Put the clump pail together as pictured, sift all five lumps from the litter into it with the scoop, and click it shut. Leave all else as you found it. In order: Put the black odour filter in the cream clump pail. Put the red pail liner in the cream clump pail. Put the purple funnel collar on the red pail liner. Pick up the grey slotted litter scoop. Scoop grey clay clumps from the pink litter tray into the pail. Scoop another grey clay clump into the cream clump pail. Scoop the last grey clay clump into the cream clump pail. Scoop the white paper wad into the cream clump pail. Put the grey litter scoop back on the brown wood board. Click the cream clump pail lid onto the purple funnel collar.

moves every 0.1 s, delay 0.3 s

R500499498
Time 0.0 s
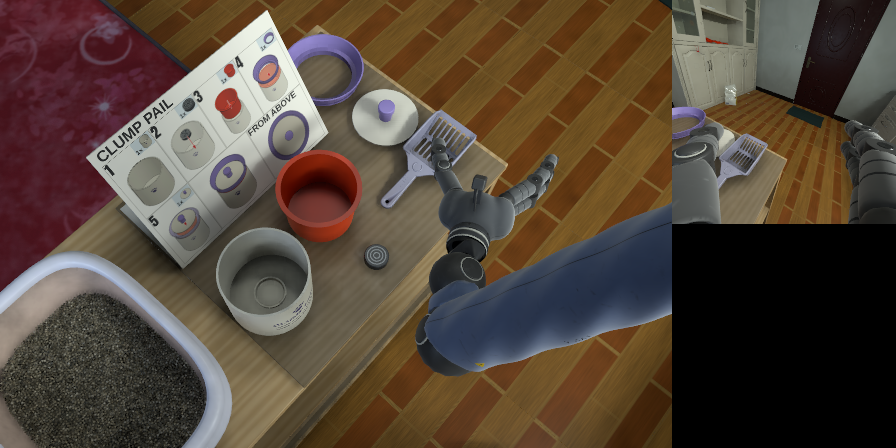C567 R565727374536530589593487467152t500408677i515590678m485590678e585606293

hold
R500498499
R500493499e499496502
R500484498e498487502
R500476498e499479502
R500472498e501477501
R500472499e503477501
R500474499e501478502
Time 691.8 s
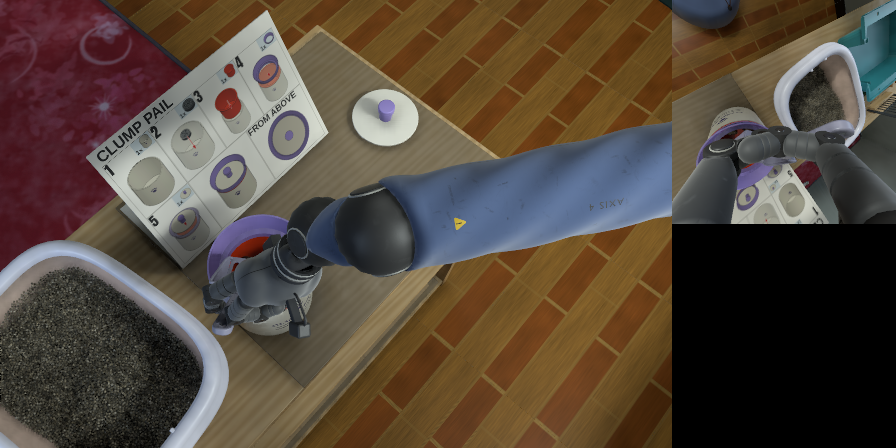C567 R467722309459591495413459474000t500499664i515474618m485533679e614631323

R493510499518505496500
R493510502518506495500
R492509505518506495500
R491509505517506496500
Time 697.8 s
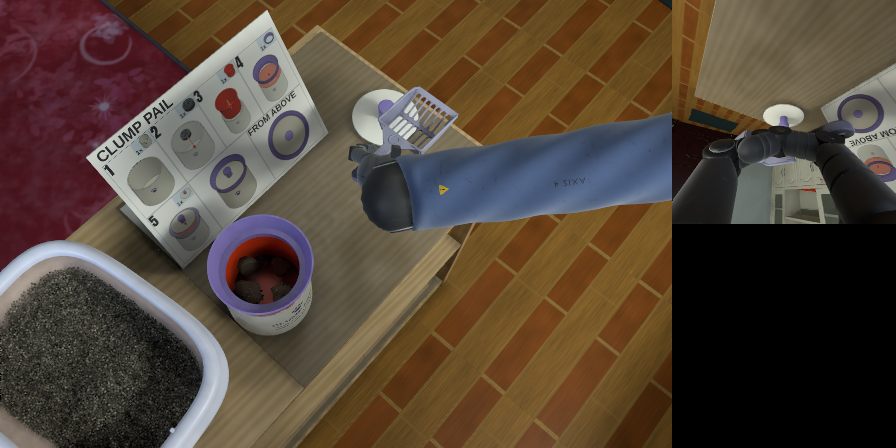C567 R527755386507575566401498513000t500499664i515474618m485533679e615636326

R521541505506500495500e491531518
R518536504505500496500e494532517
R513530503504500497500e495528514
R507522501502500498500e495522510
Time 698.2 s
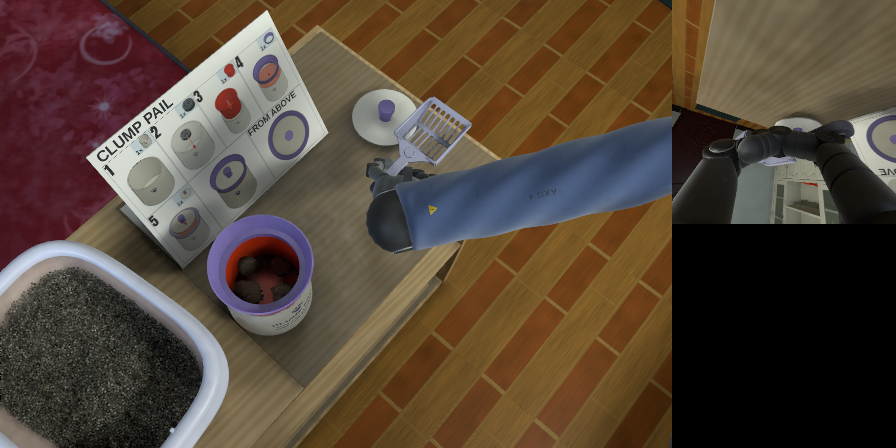C567 R536773389512569571401505513000t500499664i515474618m485533679e611645332

R503517499e495518508
R501514499e496514506
R500514499e496514506
R500514499e497515506
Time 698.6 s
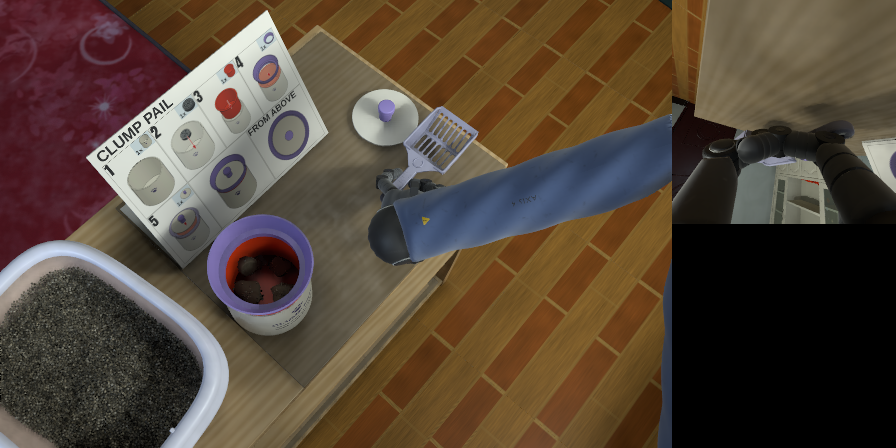C567 R540783391514566574401507513000t500499664i515474618m485533679e609652336

R500513498
R500507498
R500501499
hold
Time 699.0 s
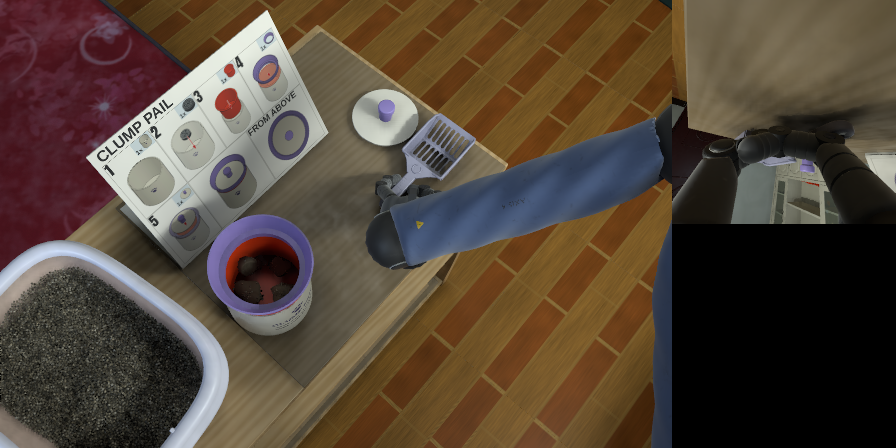C567 R540790390515566573401507513000t500499664i515474618m485533679e606658338

hold
Rt500488503i500500501m500511500
Rm500513500
Rt500491500
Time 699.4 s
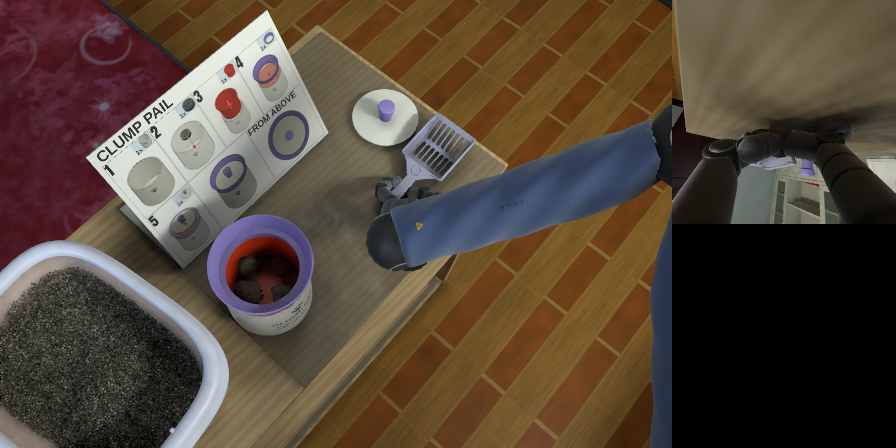C567 R540791390514566574401507513000t500499664i515474618m485532679e606658339

Rt500490500m500512499
Rt500491500i500501500m500503500
Rt500487503m500499500
Rt500486503
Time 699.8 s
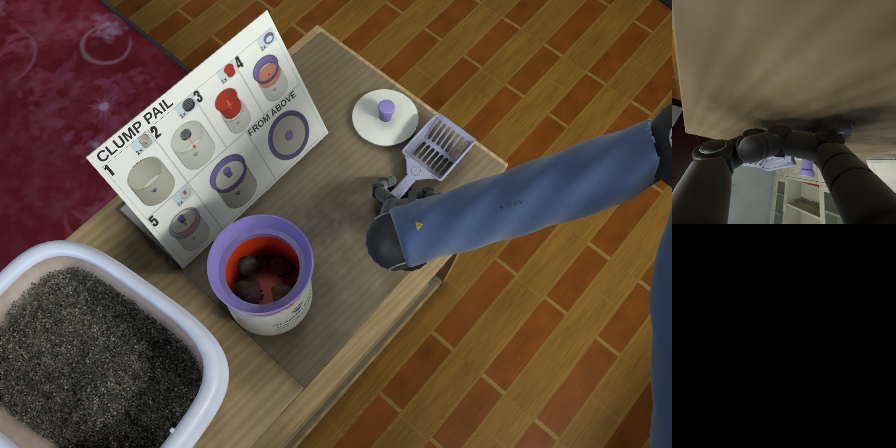C567 R540791391514566574401507513000t500489665i515474619m485544679e606659339

Rt500489503i500501500
Rt500487502
Rt500489500i500499500
Rt500491498i500499500
